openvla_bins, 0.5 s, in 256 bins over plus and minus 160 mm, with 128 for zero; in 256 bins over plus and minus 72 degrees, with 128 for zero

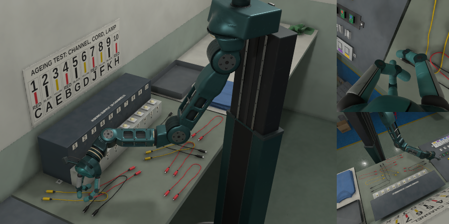R -325 317 1595, -27 95 15, 51 1 86, 27, tips 0 29 107, 15 9 152, -15 9 152. Base. Camera 2009, 3 -84 -53

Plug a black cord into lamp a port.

127 151 143 128 128 128 46 128 128 128 128 128 128 128 128 128 128 128 128
